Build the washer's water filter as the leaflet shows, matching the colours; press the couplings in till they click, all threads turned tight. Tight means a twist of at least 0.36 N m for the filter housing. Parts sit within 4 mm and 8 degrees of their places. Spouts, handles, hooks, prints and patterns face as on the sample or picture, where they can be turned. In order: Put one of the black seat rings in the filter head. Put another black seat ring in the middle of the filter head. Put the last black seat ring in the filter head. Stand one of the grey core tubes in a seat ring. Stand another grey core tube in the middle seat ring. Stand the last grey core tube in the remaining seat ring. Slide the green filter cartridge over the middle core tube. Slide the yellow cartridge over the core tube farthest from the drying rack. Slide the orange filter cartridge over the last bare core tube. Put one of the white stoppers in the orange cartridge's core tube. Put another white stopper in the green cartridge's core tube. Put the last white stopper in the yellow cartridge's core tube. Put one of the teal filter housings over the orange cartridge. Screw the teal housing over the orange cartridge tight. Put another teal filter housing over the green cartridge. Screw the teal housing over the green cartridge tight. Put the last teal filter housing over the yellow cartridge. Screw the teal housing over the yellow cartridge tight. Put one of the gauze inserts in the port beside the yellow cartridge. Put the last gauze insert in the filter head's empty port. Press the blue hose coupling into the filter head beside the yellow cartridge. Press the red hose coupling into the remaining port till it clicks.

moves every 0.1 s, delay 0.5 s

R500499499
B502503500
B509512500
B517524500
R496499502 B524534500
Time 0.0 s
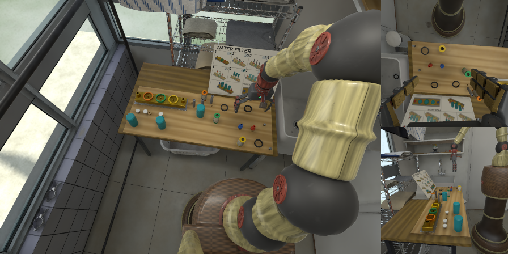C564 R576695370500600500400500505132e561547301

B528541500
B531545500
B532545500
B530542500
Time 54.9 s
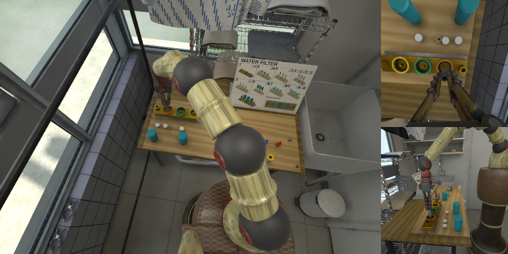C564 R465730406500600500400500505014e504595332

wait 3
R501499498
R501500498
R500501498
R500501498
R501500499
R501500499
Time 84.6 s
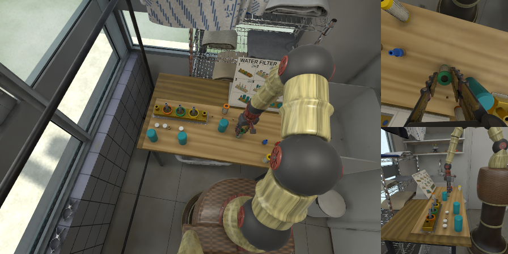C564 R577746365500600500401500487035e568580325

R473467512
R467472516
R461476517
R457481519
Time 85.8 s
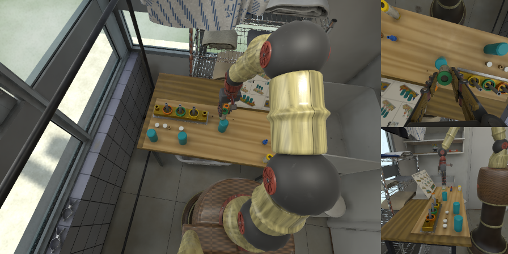C564 R545712380501600500401501487035e547560315

R454494521
R454496521
R455498520
R459500518
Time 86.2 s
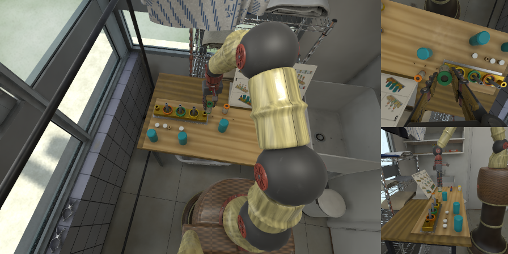C564 R525710389500600500401500487035e537563319

R464503516
R473509511
R482512507
R492511503
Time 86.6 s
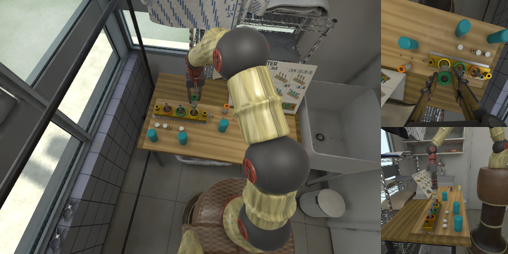C564 R504708399500600500401500487035e526569323

R499507500
hold
R502499498
hold
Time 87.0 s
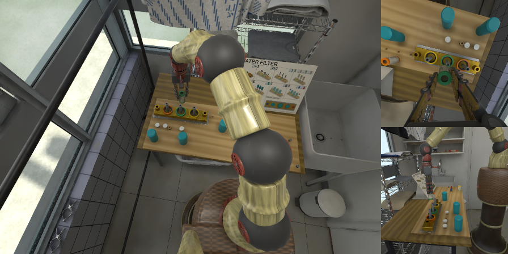C564 R488710406500600500401500487035e518577327

hold
hold
hold
hold
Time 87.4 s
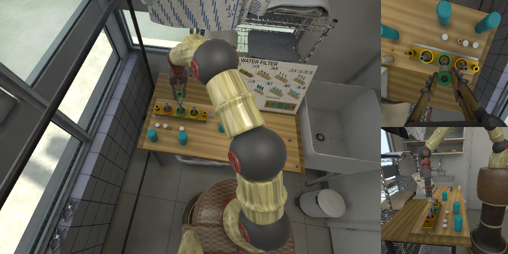C564 R486714407500600500401500487035e517580329

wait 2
R501500497
R501501495
R502502491
R502502489
R502502490
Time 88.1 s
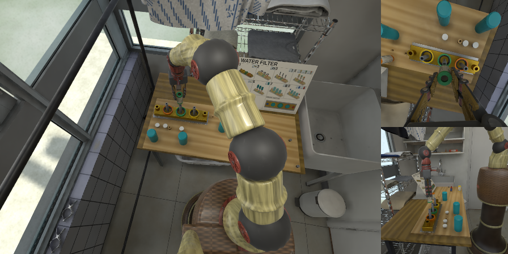C564 R485714407500600500401500487035e516580329

R501501494500500499500
R501501496
R501500498
R501500499
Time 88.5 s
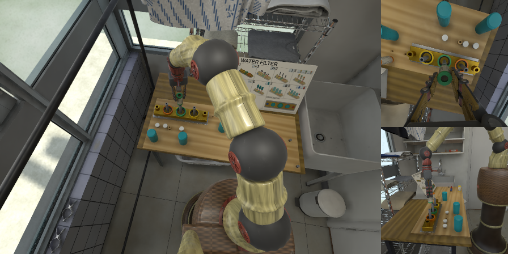C564 R486716405500600500401500487035e516580328

hold
R501499498
R501499498
hold
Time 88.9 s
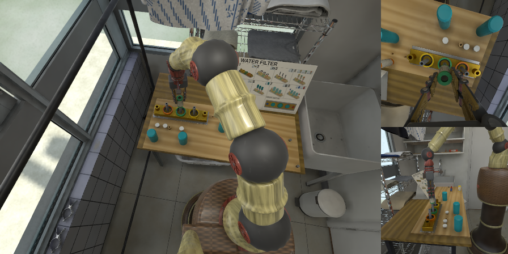C564 R486717403501600500401501487035e516580328

R501499499
R501499499
hold
R501499499
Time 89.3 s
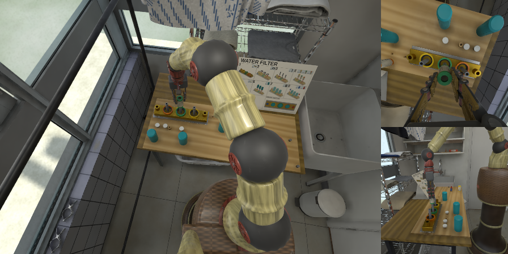C564 R486718403501600500401501487035e516580328

hold
R501499498
hold
hold
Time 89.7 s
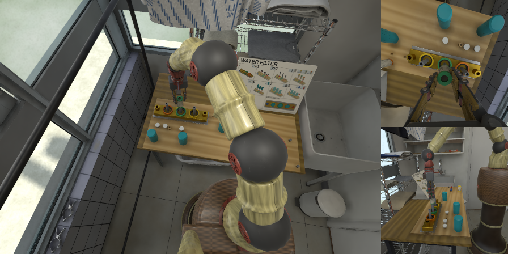C564 R486718403501600500401501487035e516580328

hold
R501502499
R501508499
R501516499
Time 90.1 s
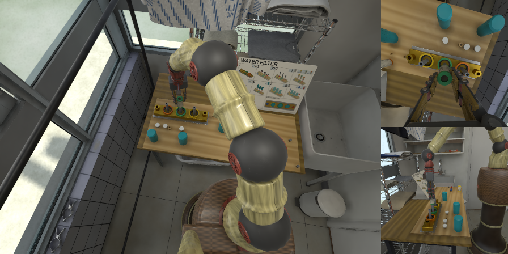C564 R486719403501600500401501487035e516580328

R501522499
R501526498
R501524498
R501518498
R501512499
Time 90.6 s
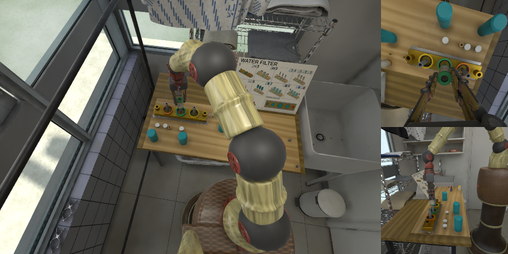C564 R486722403501600500401501487035e515582329

R501509498
R501506498501500501511
R501503499
R502500499500500500500
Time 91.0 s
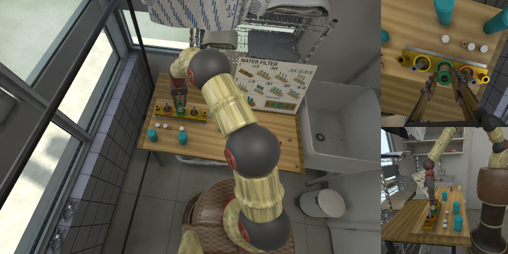C564 R486733402501600500401501487035e514589332

hold
hold
hold
hold
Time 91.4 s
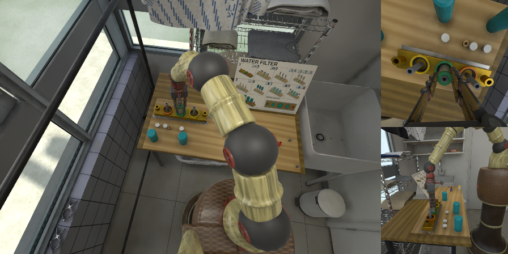C564 R486738402500600500401500487035e514592333

hold
R501493499
R501486499500500500505
R501477499
R504472497
R514474491
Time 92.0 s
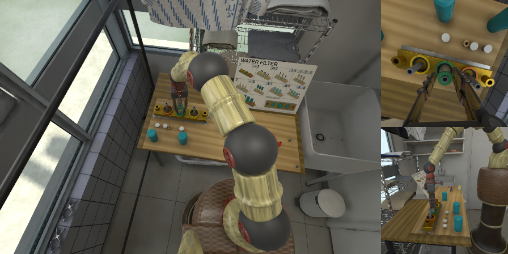C564 R486738402500600500401500487046e514593334

R525479483
R536484477
R543489473
R546493471
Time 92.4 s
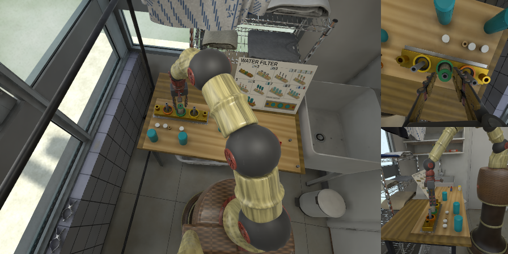C564 R486731402500600500401500487049e514589332

R547496471
R547498470
R546499470
R546498471
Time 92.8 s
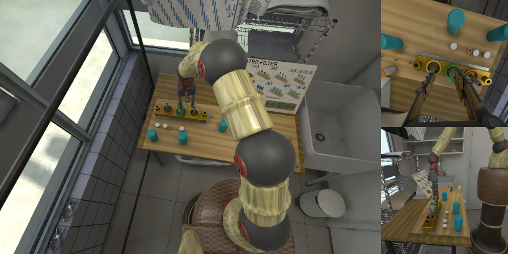C564 R498724395500600501401500487051e521578327

R547498470
R547498471
R546499470
R546499471
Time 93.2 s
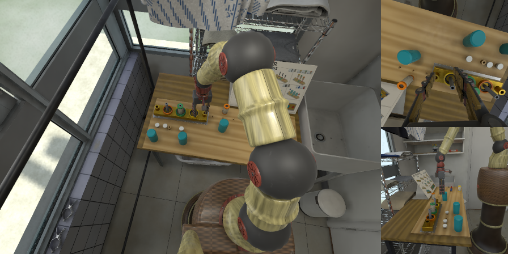C564 R518723382500600501401500487051e531570322

R547499471
R547499471
R546499470
R546499471
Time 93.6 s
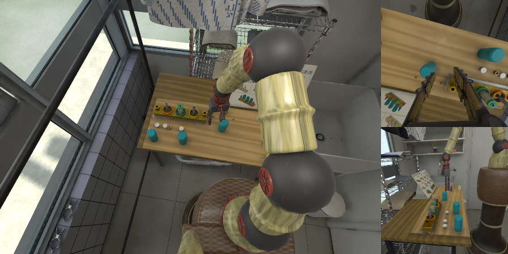C564 R538723370500600501401500487051e542564317

R547499471
R547499471
R547499471
R547500472500500500500
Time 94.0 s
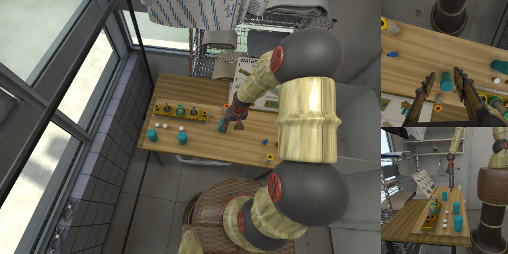C564 R558723358500600500401500487051e553560312

R546501471
R546504471
R545507472
R541512474
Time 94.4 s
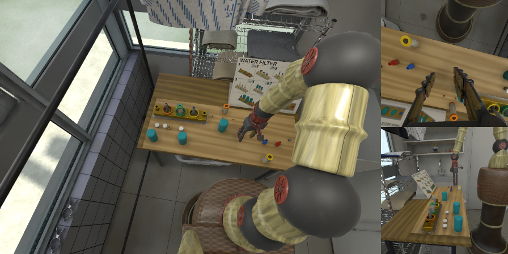C564 R578723345500600500401500487051e565558306

R535517478
R525520485
R514520491
R506516496
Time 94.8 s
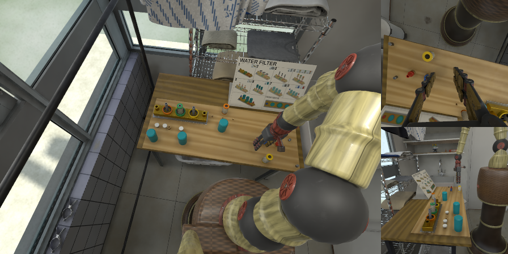C564 R598725333499600501401499487051e578558300

R500510498
R499503500
hold
hold
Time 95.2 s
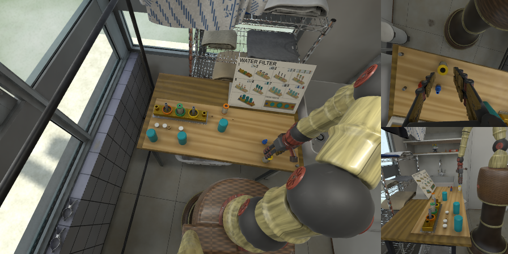C564 R611733325499600501401499487051e590564299

R500499499
hold
R499499499
R498499500
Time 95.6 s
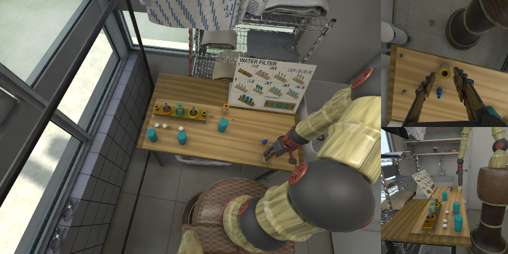C564 R612737324499600500401500487051e593568300

hold
hold
hold
R499502499
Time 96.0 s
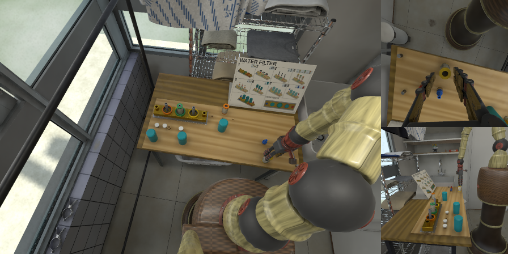C564 R612737325500600500401500487051e593568301

R499507499
R499511500
R499513500
R499512499
R499509498500500500460
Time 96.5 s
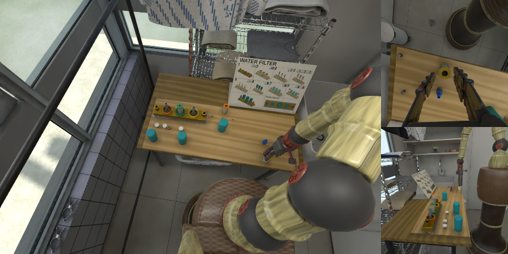C564 R612737325500600500401500487051e593568301

R499504499500500500460
R499500500500500499460
Re504501507
R499499499500500500460
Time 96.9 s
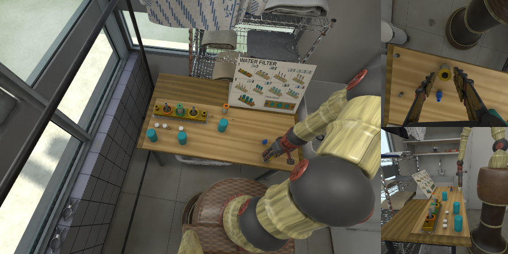C564 R612742325499600500401500487051e595573303

R500499499500500500460
hold
hold
R499499499
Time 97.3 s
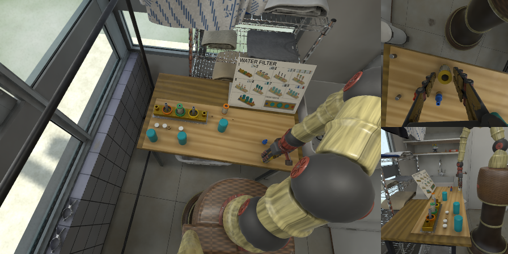C564 R611745325500600500401500487047e595575305

hold
hold
R499493499
R498487500
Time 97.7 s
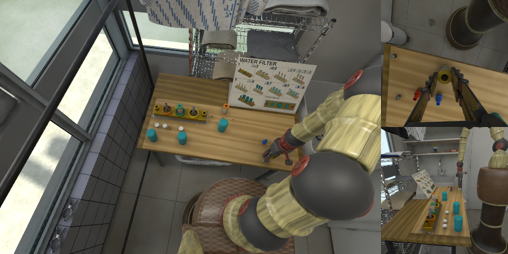C564 R612745325500600500401500487035e596575305

R492477504
R485471510
R474469518
R466472524
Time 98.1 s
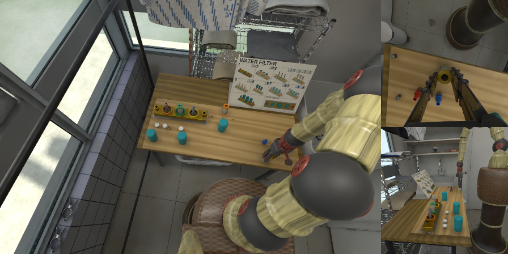C564 R612745325500600500401500487035e596575306

R461477528
R459481530
R458485530
R458486531
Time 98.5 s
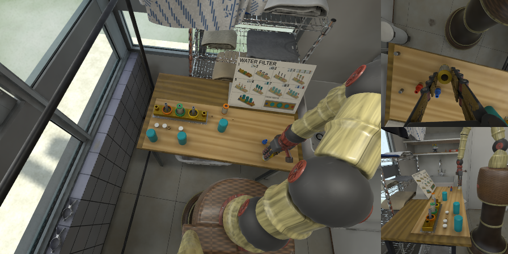C564 R608737327500600500401500487035e590568303

R457487531
R457488532
R457489531
R458489531
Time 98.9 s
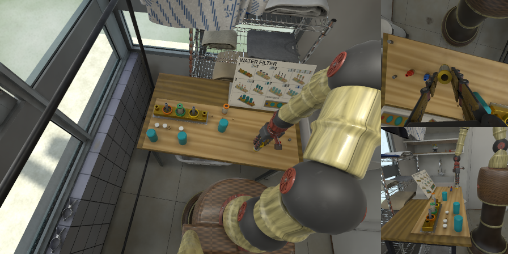C564 R593727339501600499401501487035e576560305

R458488531
R458488531
R458488531
R458488531
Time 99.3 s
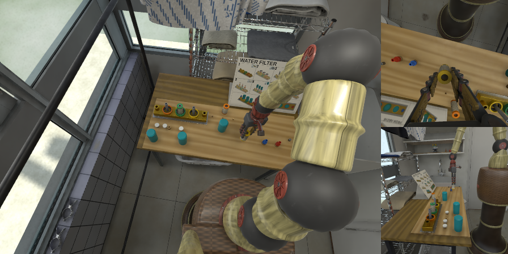C564 R574722353501600499401501487035e563558309

R458488532
R459488531
R459489531
R459489531
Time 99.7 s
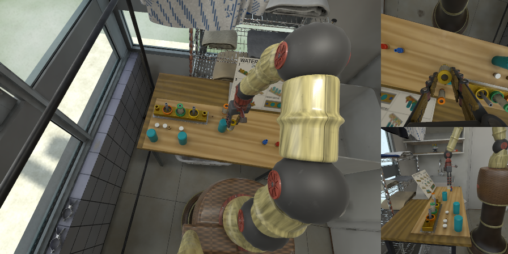C564 R556717366501600500401501487035e553558312

R459490531
R459491530
R462495528
R466499525
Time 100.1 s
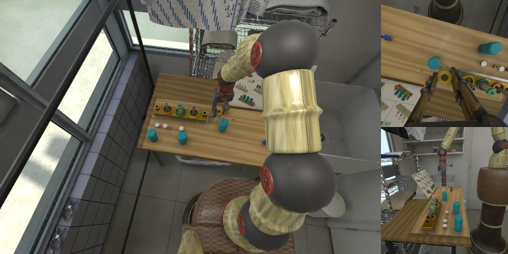C564 R538712380501600499401501487035e543560316

R474505519
R482509513
R492510506
R499507501
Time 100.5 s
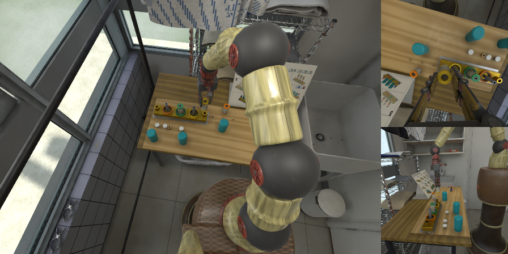C564 R519708394500600499401500487035e534565321

R502503498
hold
hold
hold
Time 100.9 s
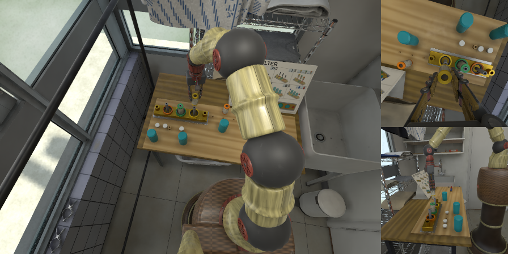C564 R507711403500600499401500487035e528572326

hold
hold
hold
R502497498
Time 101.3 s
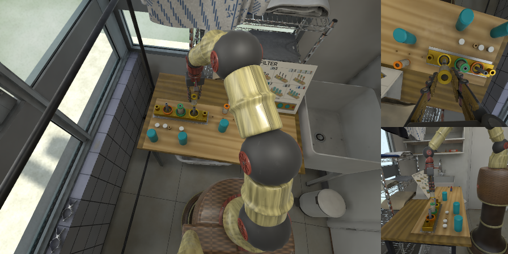C564 R506713404500600500401500487035e527574328

hold
hold
hold
hold
hold
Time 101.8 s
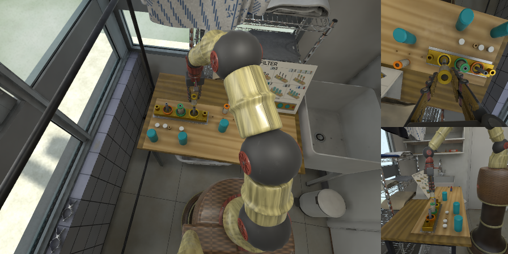C564 R506713404500600500401500487035e527574328

R501498499
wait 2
R501500497
R502501495
R502502491
R502502489
R502502491
R502502494
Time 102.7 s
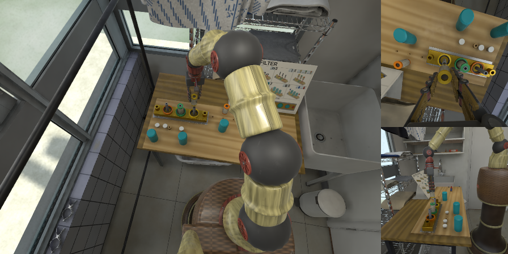C564 R507713404500600500401500487035e527574328

hold
R501501498
hold
hold
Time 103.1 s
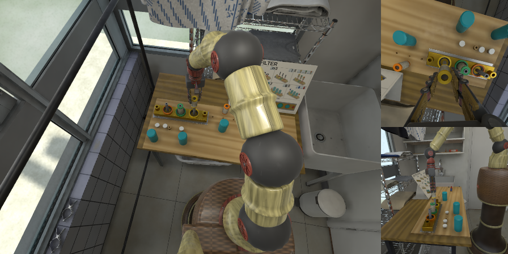C564 R507715401500600500401500487035e527573327

R501499499
R501500499
hold
R501499498
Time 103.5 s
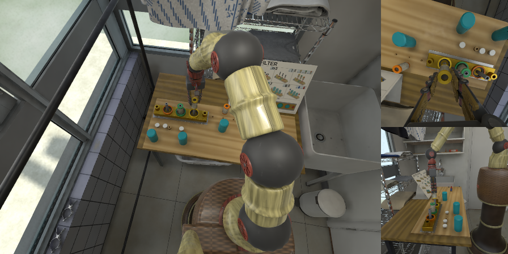C564 R507716400500600500401500487035e527573327

R501499498
hold
R501499499
hold
